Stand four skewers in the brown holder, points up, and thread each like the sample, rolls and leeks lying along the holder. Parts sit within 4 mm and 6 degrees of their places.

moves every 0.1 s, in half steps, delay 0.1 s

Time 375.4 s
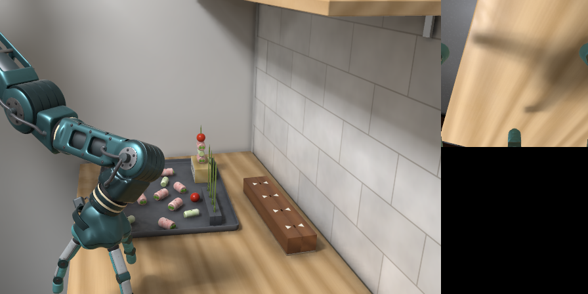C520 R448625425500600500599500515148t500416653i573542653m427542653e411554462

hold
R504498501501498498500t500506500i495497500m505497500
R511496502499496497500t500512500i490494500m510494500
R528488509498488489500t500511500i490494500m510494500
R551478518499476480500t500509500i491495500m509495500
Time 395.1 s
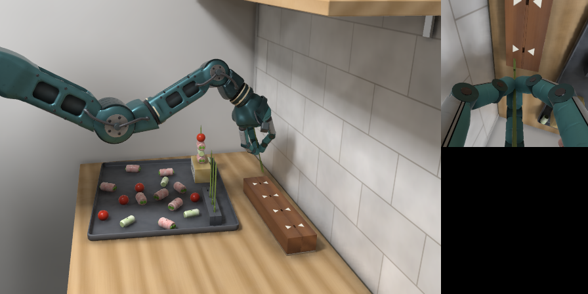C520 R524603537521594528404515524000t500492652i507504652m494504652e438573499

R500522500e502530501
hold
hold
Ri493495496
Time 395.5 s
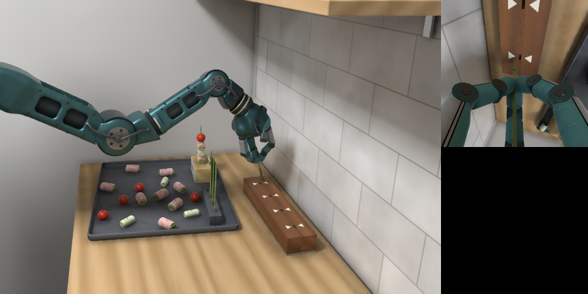C520 R524608537521594528404515524000t500492652i507504652m494504652e438580500

Ri494495496
Ri494495496
R500502500i494495496
R498504499501500503500i494495496
R498506499i494495496
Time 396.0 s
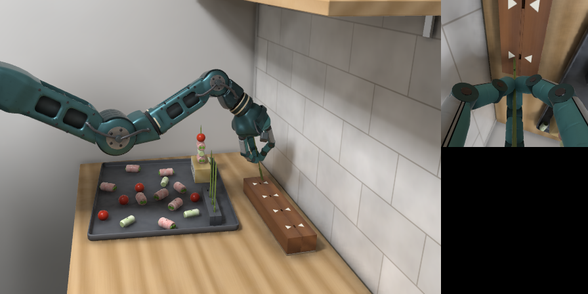C520 R524608537521594528404515524000t500492652i507504652m494504652e438579499

R499504497498498503500i494495496
R497504498i494495496
R498504496i494495496
R496504495i494495496
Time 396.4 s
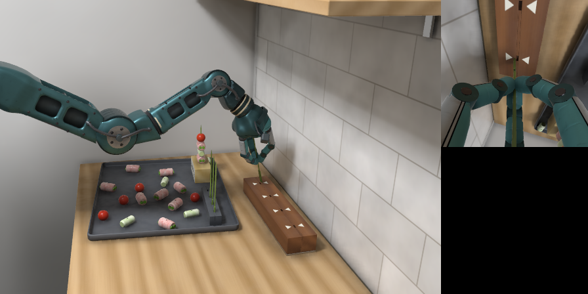C520 R524609537519594527403513523000t500492652i507504652m494504652e439579499

R498502496i494495496
R498504496i494495496
R498504496i494495496
R498504496i494495496
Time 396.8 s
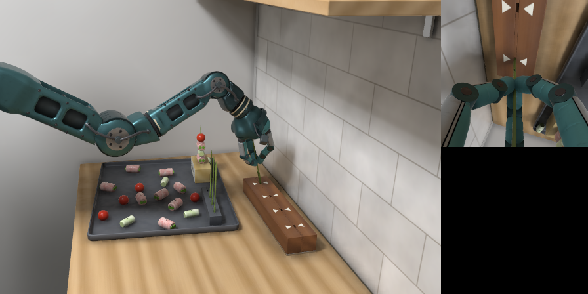C520 R523610536519594527403513523000t500492652i507504652m494504652e438580499

R498502496i494495496
Ri494495496
R498502499i494495496
R500502500i494494496
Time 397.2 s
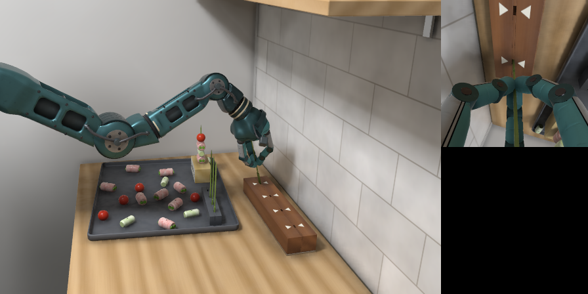C520 R523610535519594527403513523000t500492652i507504652m494504652e438581498

Ri494494496
Ri494494496
Ri494494496m507495496
Ri494494496m507495496
R502500501i494494496m507495496
R504498508494502501500i494494496m507495496
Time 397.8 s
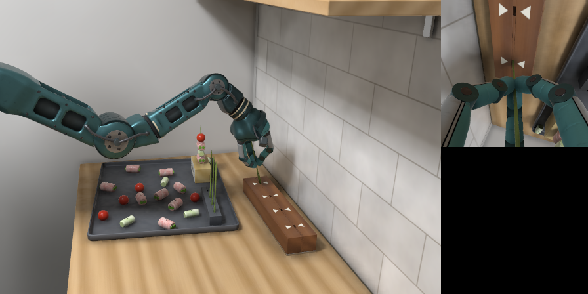C520 R523610535519594527403513523000t500492652i507504652m493504652e438581498

R508498513490502500500i494494496m507495496
R509498516486504500500i494494496m507495496
R510500517484504499500i494494496m507495496
R509500518486504500500i494494496m507495496
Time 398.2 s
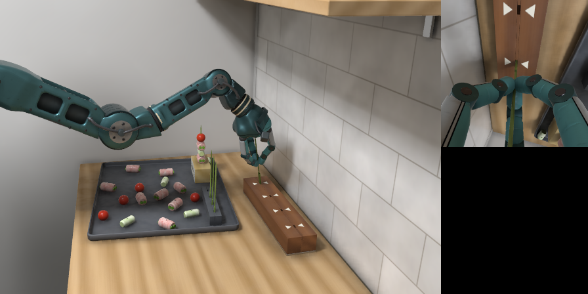C520 R524610537519596519404514524000t500492652i507504652m493504652e439577502

R509502516486504500500i494494496m507495495
R508502513487502498500i494494496m507495495
R508504510491502499500i494494496m507495495
R504508508493502500500i494494496m507495496
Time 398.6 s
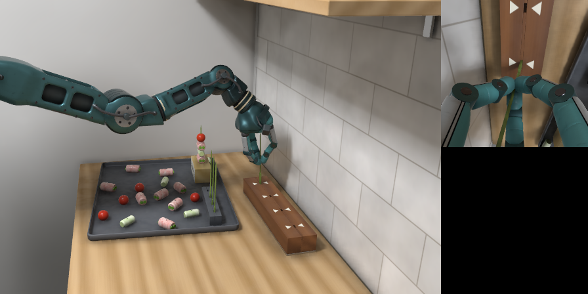C520 R526611540520598509404517524000t500492652i507504652m494504652e441569507

R502512504i494494496m507495496
R501518503t500506497i494494496m507495496
R500522500i494494496m507495496
R500524500i494494496m507495496
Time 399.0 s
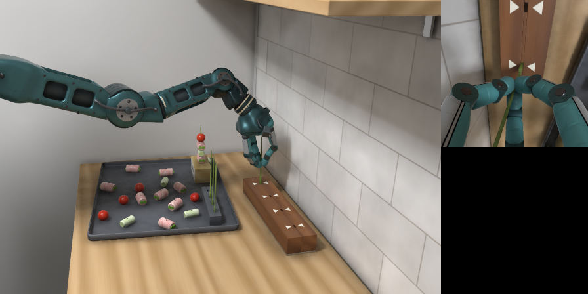C520 R527614541519598507405517524000t500492652i507504652m493504652e442566509

R500522500i494494496m507495496
R500518500i494494496m507495496
R502514501i494494496m507495496
R500510500i494494496m507495496
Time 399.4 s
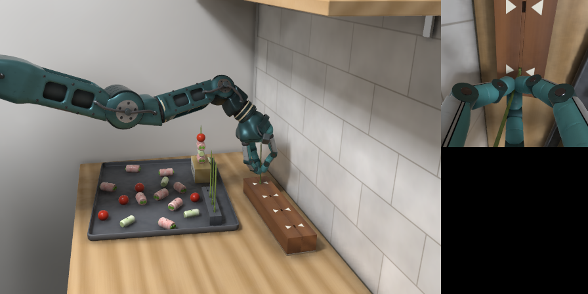C520 R527618541519598507405517524000t500492652i507504652m493504652e441567509

Rt500504498i496497497m504497497
R500502500t500501500i499499500m501499500
Rt500499500i501500500m499500500
Rt500498500i501501500m499501500
Ri502501500m498501500
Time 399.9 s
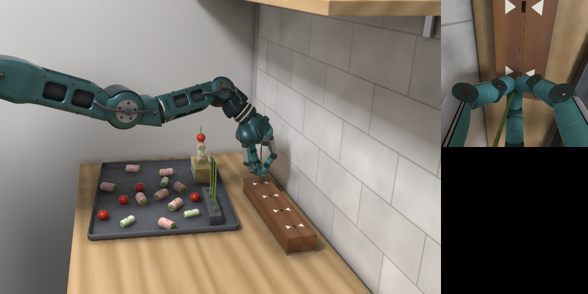C520 R527619541520598507405517524001t500491652i507504652m493504653e441567509

Rt500497500i503501500m498501500
Rt500497500i503502500m497502500
Ri503502500m497502500
Rt500498500
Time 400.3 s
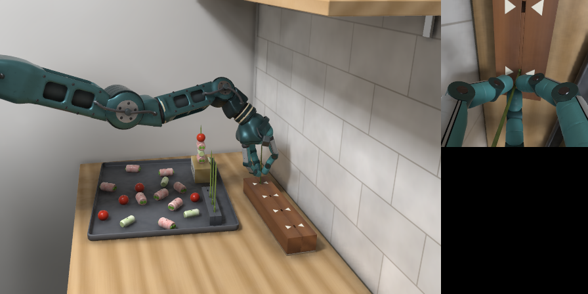C520 R527619541520598507405517524006t500488652i510506652m490506653e441567509

hold
hold
hold
R500490500t500495500i504502500m496502500
R500476500
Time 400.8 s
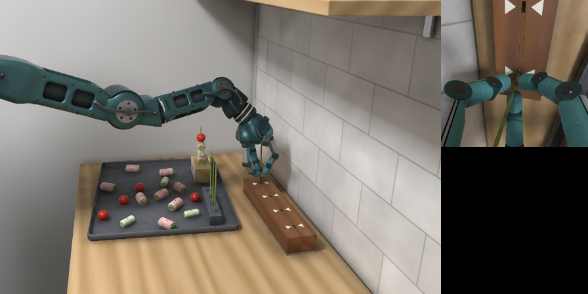C520 R527619541520598507405517524011t500486652i512507652m488507653e441567509

R500448500
R500422500
R498406499
R493404496499500502500
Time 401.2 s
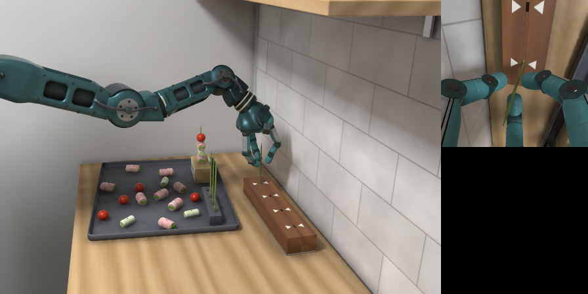C520 R527609541520598507405518525019t500481652i516509652m485509653e442565509

R478422490497502505500
R458444484497504508500
R435472475497508512500
R417492466496510517500
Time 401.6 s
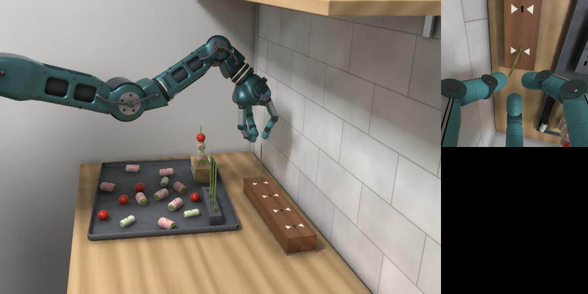C520 R522592539518598505405516526020t500481652i516509652m484509653e442563510

R408502462495510518500
R408502462495510518500
R417502466496510517500
R433502474497508515500
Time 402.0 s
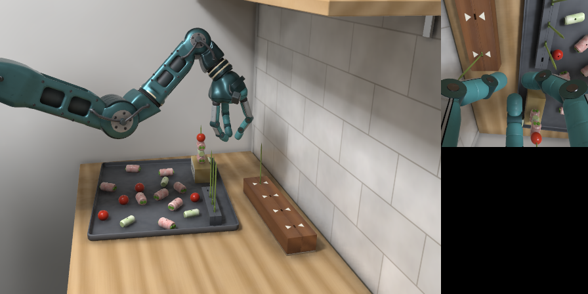C520 R503591532507600502406506532020t500481652i516509652m484509653e437574509

R458502484
R480502491498502506500
hold
R498500499
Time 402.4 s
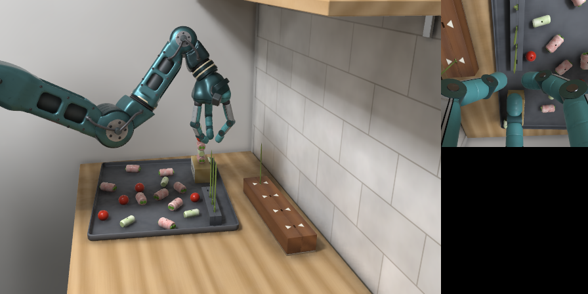C520 R493591528501600501407500536020t500481652i516509652m484509653e435578508

hold
hold
R500506500
R503514499498500499500
R504528501
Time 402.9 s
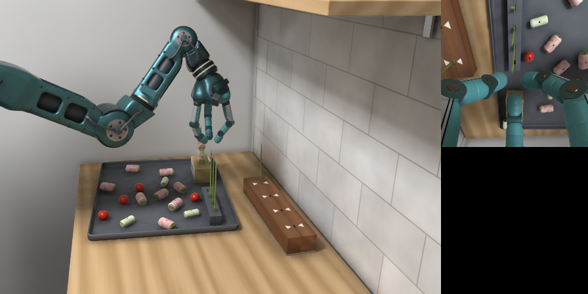C520 R493591528500600501407500536020t500481652i516509652m484509653e435578508

R504540501
R502556501
R498568499
R498574499
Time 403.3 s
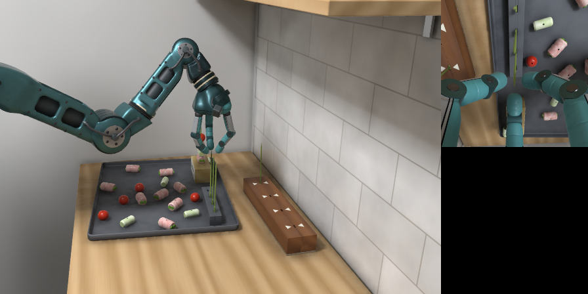C520 R494600528500600500407500536020t500481652i516509652m484509653e433582506

R498572499500500500500
R498562499
R498550499
R498530499
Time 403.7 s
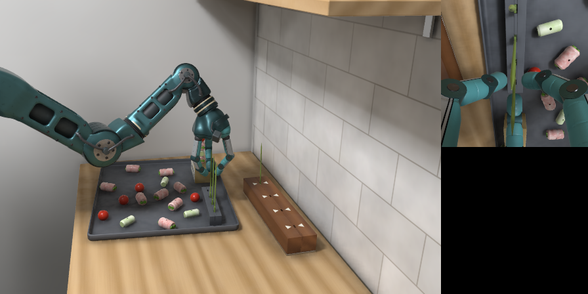C520 R493615527500600500407500536020t500481652i516509652m484509653e428589503

R500514500
R500504500
hold
Rt500502500i498499500m503498500
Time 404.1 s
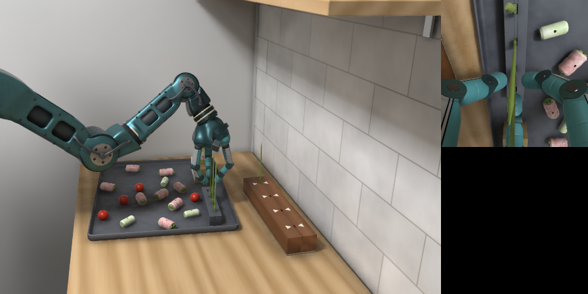C520 R493619527500600500407500536020t500481652i516509652m484509653e427591503

Rt500504500i496498500m505497500
Rt500504500
Rt500504500i496498500m505497499
Rt500504500i496498500m505497499
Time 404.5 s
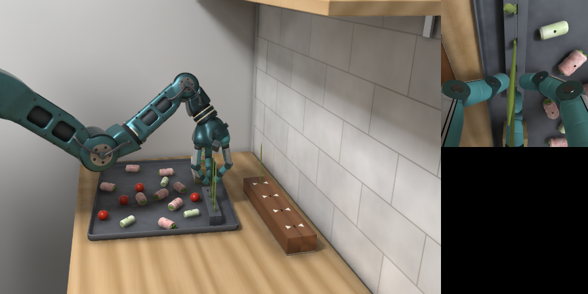C520 R493619527500600500407500536012t500485652i513507652m489507653e426591503

Rt500504500i496498500m505497500
Rt500504500i496498500
Rt500504500i496497500m504498500
Rt500504500i495497500
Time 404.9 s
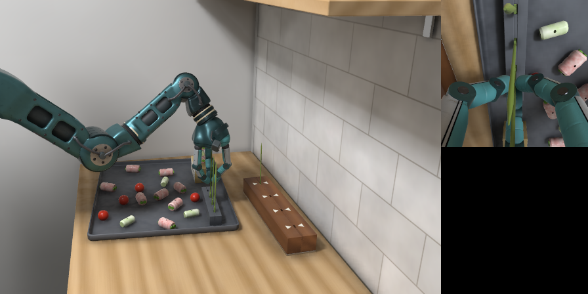C520 R493619527500600500407500536001t500490652i508505653m494504653e426591503

Rt500501500i498499499m502499499
Rt500504498i494497496m506496496
Rt500506496i491495494m509495494
hold
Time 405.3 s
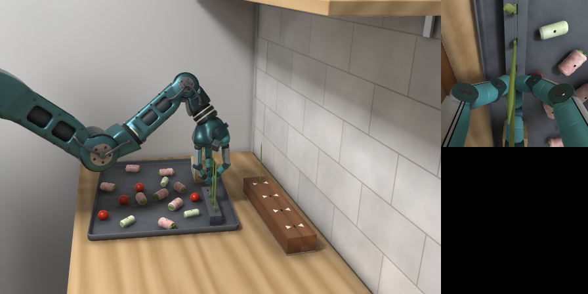C520 R493619527500600500407500536000t500491653i507504653m495503652e427591503

Ri492496495
Rm507496496
Rt500505497i494496496m505497497
Rt500504498i495497497m504498498
Rt500503499i496498498m503498499
Rt500501499i499499499m501499499
Rt500499500i501500500m500500499
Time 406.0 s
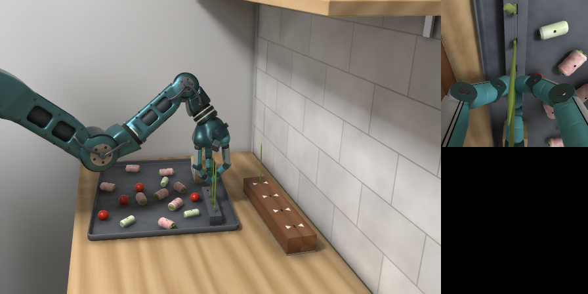C520 R493619527500600500407500536000t500490652i507504652m495503652e426591503

Rm499500500
Rt500498500i501501500m498501500
Rt500498500i502501500m498501500
Rt500495500i504502500m494503500
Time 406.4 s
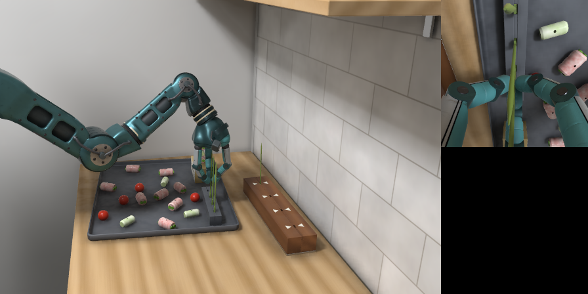C520 R493619527500600500407500536003t500489652i509505652m494504652e426591503

Rt500497500i504502500m494503500
hold
hold
hold
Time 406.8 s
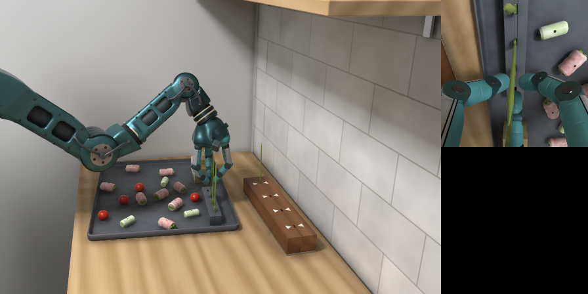C520 R493619527500600500407500536012t500485652i513507652m488507652e426591503

Rm499501500
Rt500502500i498499500m502499500
Rt500505500i496498500m504498500
hold
Rt500505500i495497500m504498500
Rt500505500i495497500m504498500
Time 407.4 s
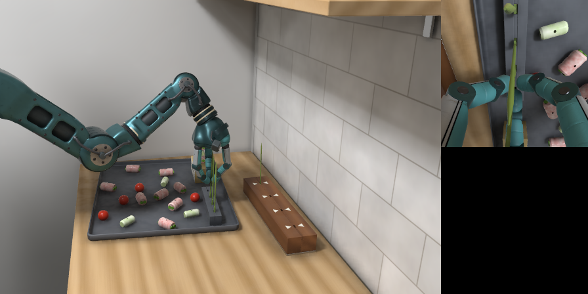C520 R493619527500600500407500536005t500490652i510506653m491505652e426591503

Ri495497500m504498500
Rt500501500i499499499m501500500
Rt500503498i495497496m505497497
Rt500506496i491495494m509495494
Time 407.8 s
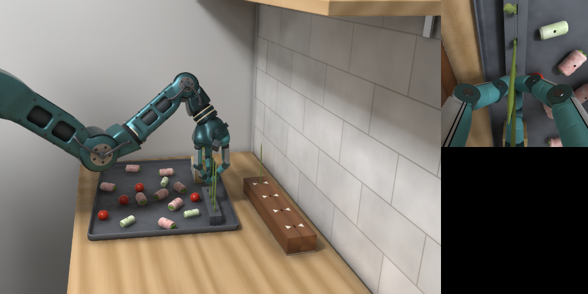C520 R493619527500600500407500536001t500492653i507504653m492505653e427591503

hold
hold
R498492499
R501480498
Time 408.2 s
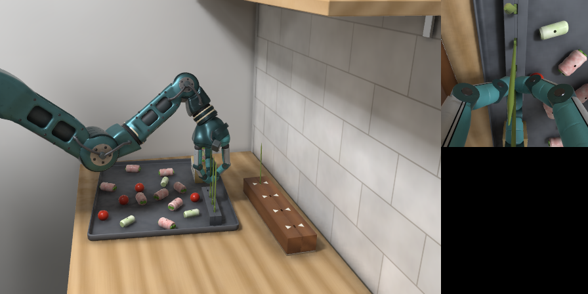C520 R493618527500600500407500536000t500493652i507504652m493504652e427591503

R501460498
R500442500
R502432501
R502434501
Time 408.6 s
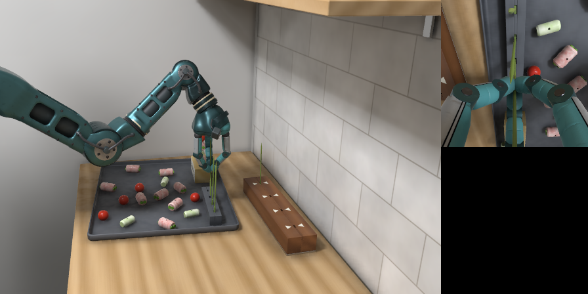C520 R493609527500600500407500536000t500493652i507504652m493504652e429588504

R500452500
R500472500
R500488500
hold
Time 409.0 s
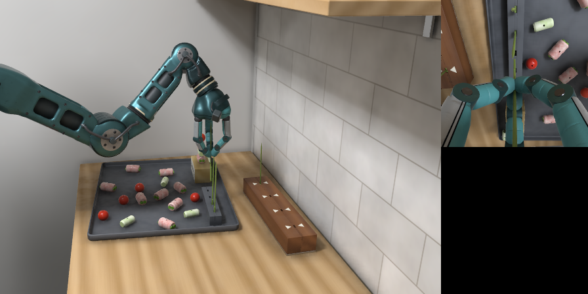C520 R493600527500600500407500536000t500493652i507504652m493504652e432583506

hold
R506490499
R515480496502498497500
R538482487509496494500
R562488479514494490500
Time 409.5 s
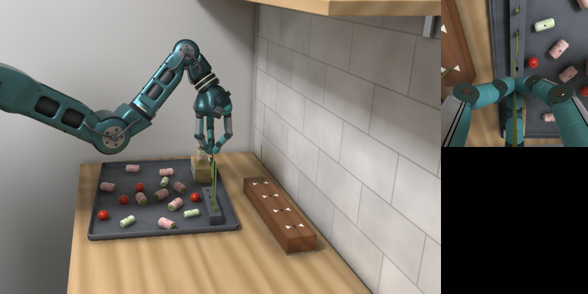C520 R495598527501600501406501535000t500493652i507504652m493504652e433581506

R588494473520492485500
R604498467522490481500
R604500467522490481500
R595500470522492481500
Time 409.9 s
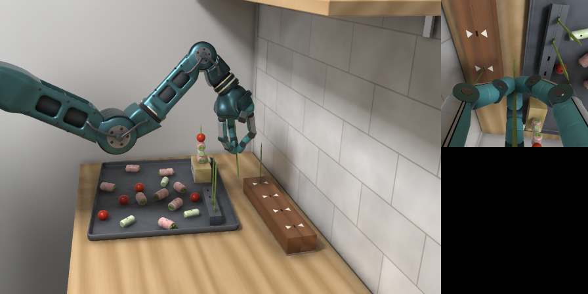C520 R512596522510599513405505530000t500493652i506504652m493504652e440578498

R569508479517494485500
R545516487511496491500
R521538495506498494500
R506554499
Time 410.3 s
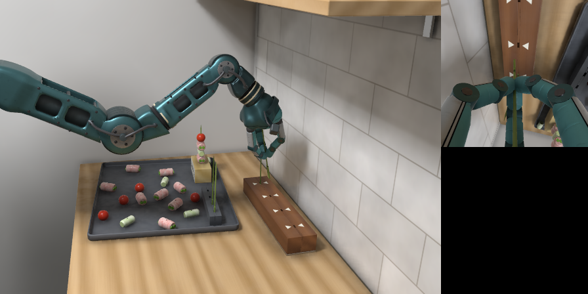C520 R528598517518595526404511527000t500493652i506504652m493504652e445575491

R500550500
R500530500
R500514500
hold
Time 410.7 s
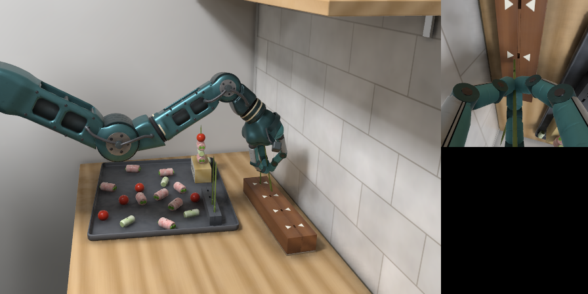C520 R529607517519594527404511526000t500493652i506504652m493504652e442579490

hold
hold
R498504499
R499508497
R498506496
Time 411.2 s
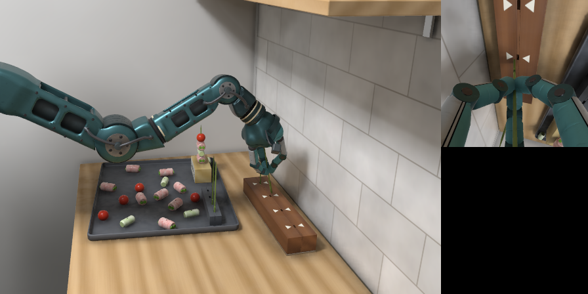C520 R529608517519594527404512527000t500493652i506504652m493504652e442580490

R498504496
R498502496
R498502496
R496502495
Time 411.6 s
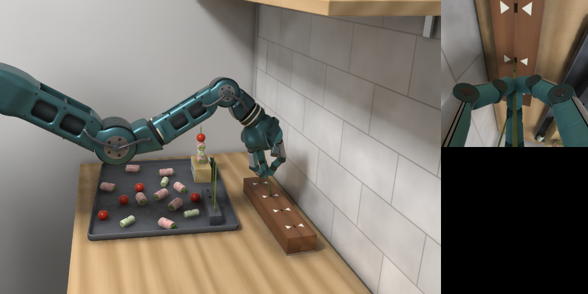C520 R528609517519594527404512526000t500493652i506504652m493504652e441581489

R498504496
R498504496
hold
R499502497
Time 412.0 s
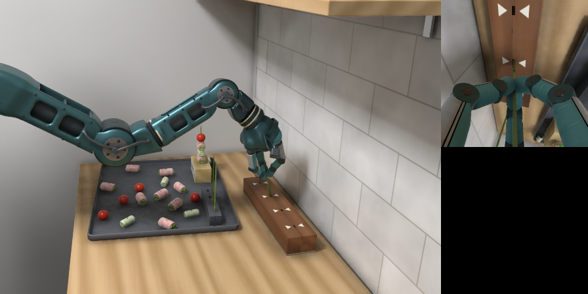C520 R528610516519594527404512526000t500493652i506504652m493504652e441582488

hold
R500502500
Ri493495496m508495495
hold
hold
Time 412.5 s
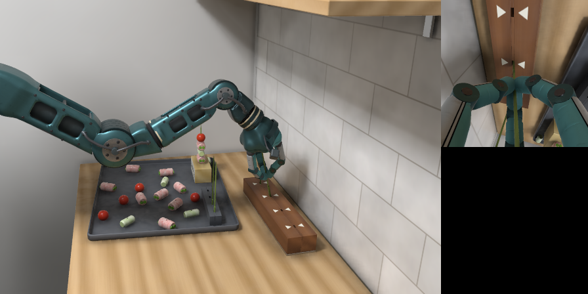C520 R528610515519594527404512527000t500493652i507504652m493504652e441582488

R504498505494500501500
R507496512489502502500
R510496517485504504500
R512498518485504504500
